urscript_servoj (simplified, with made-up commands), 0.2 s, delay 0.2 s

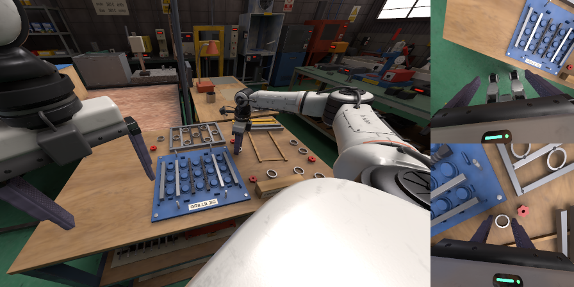R joints 87 74 -97 83 -89 81 -17, 448 -510 866, 0 0 -100, 44 -90 0, 54. L joints 115 10 -86 93 115 -96 85, 372 -22 1093, 0 0 -100, 0 -100 0, 128. Torso joints 356. Base. Head -43 39. Camera 132 -59 1336, 57 -53 -63, -68 -73 0
right: servoj([1.5263, 1.2964, -1.6923, 1.4451, -1.5615, 1.4073, -0.3028])
right: rq_move(148)
left: servoj([2.0013, 0.1666, -1.5052, 1.6200, 2.0038, -1.6797, 1.4909])
left: rq_move(0)
set_torso([0.356])
set_base([0.000, 0.000, 0.0000])
set_head([-0.7538, 0.6836])

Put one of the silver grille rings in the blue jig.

right: servoj([1.5624, 1.2916, -1.7477, 1.4431, -1.5489, 1.3875, -0.3020])
right: rq_move(228)
left: servoj([1.9992, 0.1671, -1.5069, 1.6224, 2.0019, -1.6773, 1.4918])
set_torso([0.358])
